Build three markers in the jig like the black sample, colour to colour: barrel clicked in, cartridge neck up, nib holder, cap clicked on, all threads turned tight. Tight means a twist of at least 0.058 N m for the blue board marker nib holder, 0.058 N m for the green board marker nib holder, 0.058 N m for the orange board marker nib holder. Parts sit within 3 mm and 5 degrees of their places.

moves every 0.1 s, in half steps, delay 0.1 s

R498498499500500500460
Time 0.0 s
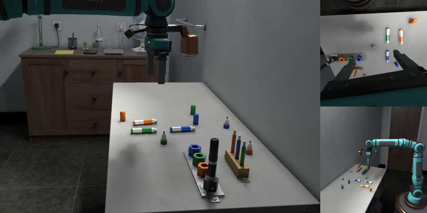C519 R499566504500600500469500595110

R509514510500500500460
R527540526500500500460
R549570546497502505463
R563590561495506514500
R568602567493508520500
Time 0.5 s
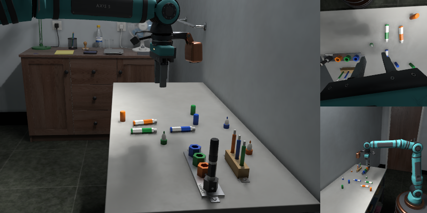C519 R504573509499600499469500595046

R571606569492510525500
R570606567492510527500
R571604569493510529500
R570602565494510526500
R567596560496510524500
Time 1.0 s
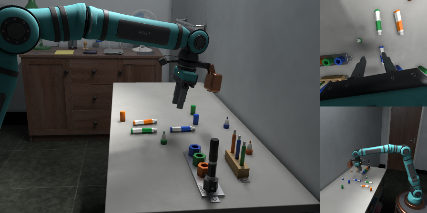C519 R520596524479598494476501597046

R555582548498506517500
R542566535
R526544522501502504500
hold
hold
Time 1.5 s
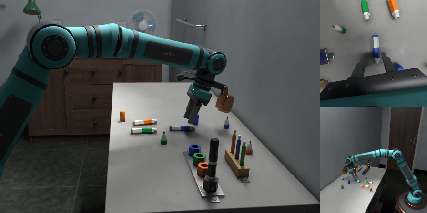C519 R530612533469595493480500598046

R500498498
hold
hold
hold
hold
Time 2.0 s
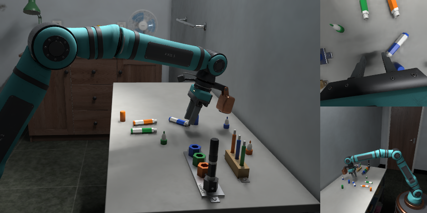C519 R530613533469595494480500598046

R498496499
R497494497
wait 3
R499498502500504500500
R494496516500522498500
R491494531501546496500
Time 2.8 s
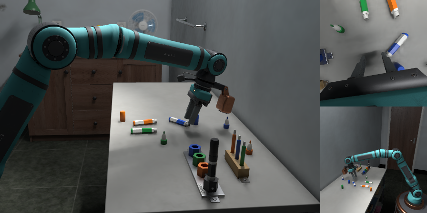C519 R530612534469595495484500599046

R488490544500574494500
R487490547500594494500
R489490546499598494500
R492494541499590496500
R490500535499570496500
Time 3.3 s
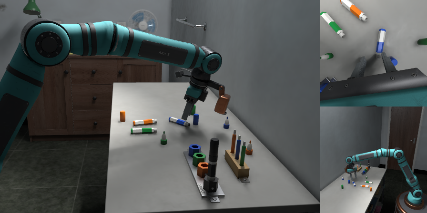C519 R528611543475596510539500592046

R491508529500548498500
R492508518500526498500
hold
hold
R498496499
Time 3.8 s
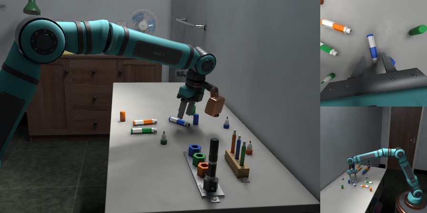C519 R527613548480597516563500578046

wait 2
R496514501
R493530504
R489540507
R489538505
R493528504
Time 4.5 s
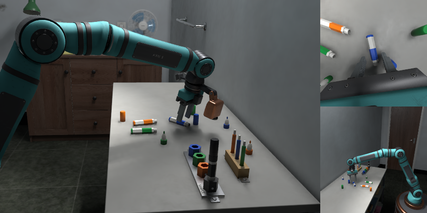C519 R526617549480597516563500578046

R494518501
hold
hold
hold
R500498498500500500460
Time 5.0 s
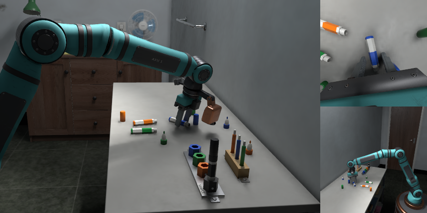C519 R525621549480597516563500578046

R500498498500500500460
R500498498500500500460
R500496498500500500475
hold
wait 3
R499482473497500497500
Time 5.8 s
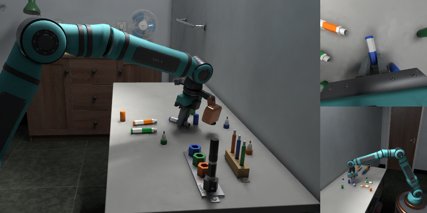C519 R525621549480597516563500578021

R503466446493498489500
R508454407478494470500
R514452385465490451500
R517454378453486436500
R519454380449484428500
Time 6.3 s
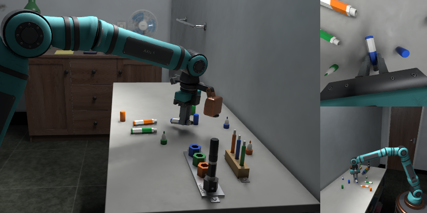C519 R527615534497600503560499580021

R521452385448484426500
R521450387450484424500
R520448390452484423500
R516446393454484423500
R512446400456484424500
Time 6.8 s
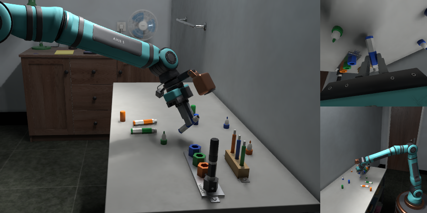C519 R531605510550581471550500586021

R509446405461484427500
R507450403464484431500
R502452394469486434500
R497472406477488448500
R492498426486492468500
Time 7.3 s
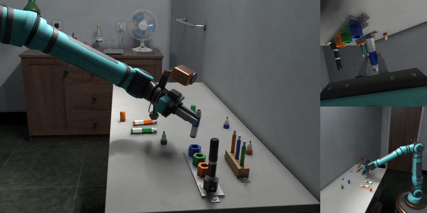C519 R533595488585536462541500591021

R493512454494496485500
R494512477
hold
hold
hold
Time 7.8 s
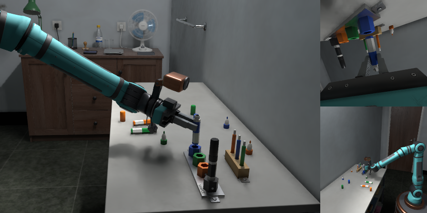C519 R532596480589525463538500592021

R500504498
R500510500498500500500
R500518500
R498522500
R498528499
R498530499
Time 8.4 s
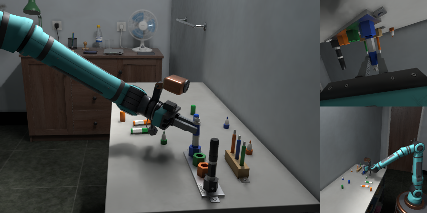C519 R532599480589525463538501592021

R500532498502500501500
R501532498
R501532498501502506500
R501530498501500506500
R501524498
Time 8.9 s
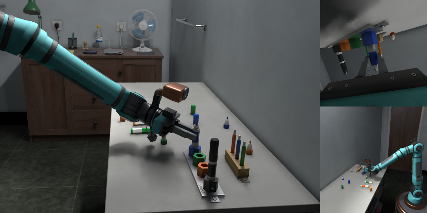C519 R532605480589526463539500592021

hold
R500510498500500502500
R500502498500500500500
R500498498
R498496499500500500500
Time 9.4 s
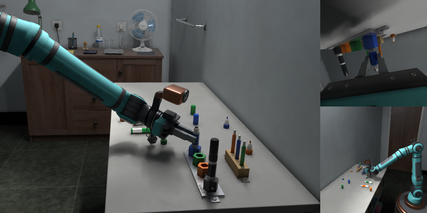C519 R532606480589526463539501592021

R498494499
R498494499500500498500
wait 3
R498494499500500498513
hold
hold
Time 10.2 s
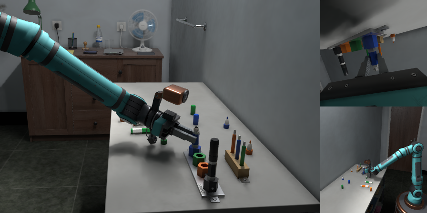C519 R532606480589525463539500592032

R500498500
hold
hold
hold
R470488520502498510500
R444482539507494519512
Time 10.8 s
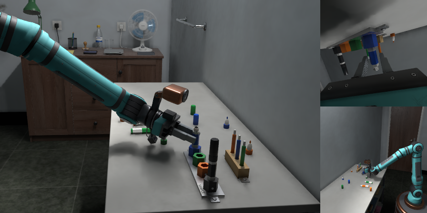C519 R532606480589525463539500592034

R435480553513490536500
R444490555518484549500
R458500556520482557500
R464504554521480559500
R468502553519480559500
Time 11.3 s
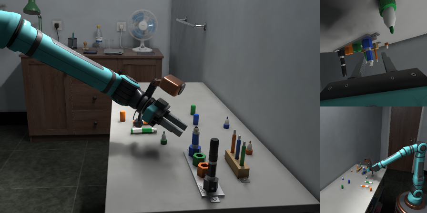C519 R521604491580554474530502595046

R468504553518480562500
R468504553516478564500
R463508557513478569500
R460506562513476575500
R454508565510474582500
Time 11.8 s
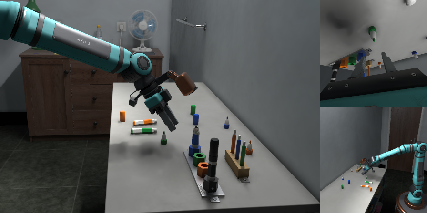C519 R515605501553584490517501599046

R453508567509474586500
R453506566505474587500
R452506564501474586500
R452508562498474583500
R449512560495476580500
